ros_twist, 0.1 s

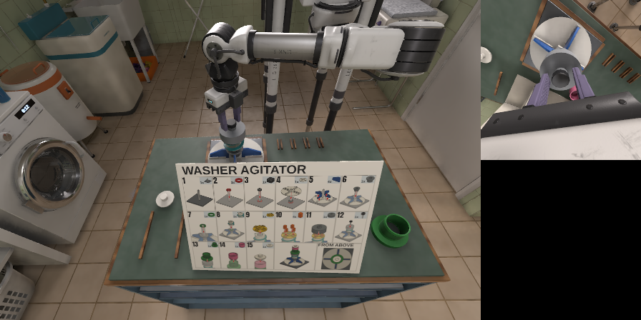R 508 -325 198, -1 0 -100, -71 71 0, 42. Base. Camera 996 -269 627, -62 -5 -78, 0 100 -7

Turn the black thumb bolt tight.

twist: {linear: {x: 0.004, y: -0.003, z: -0.004}, angular: {x: 0.00, y: 0.00, z: 2.27}}
gripper: {position: 0.042}
cmd_vel: {linear: {x: 0.000, y: 0.000}, angular: {z: 0.00}}
